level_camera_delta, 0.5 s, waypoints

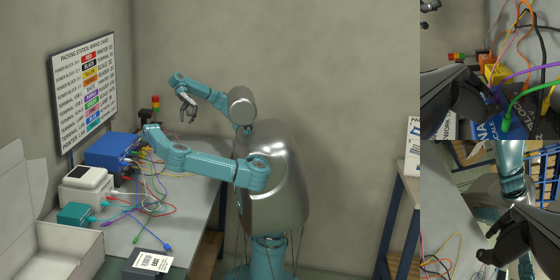R -87 759 2004, -21 82 -53, 93 0 -37, 15, tips 15 26 124, 15 68 125, 6 44 74. L -311 854 1859, -66 71 24, -31 4 -95, 2, tips 17 -35 123, 16 -60 125, 6 -45 63. Base. Camera 974, 2 40 92, 100 -4 0

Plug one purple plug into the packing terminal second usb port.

R499499501500500500501t500500500i500500500m500500500 L492500500500500500498t501484494i503517494m500500500 B500500500
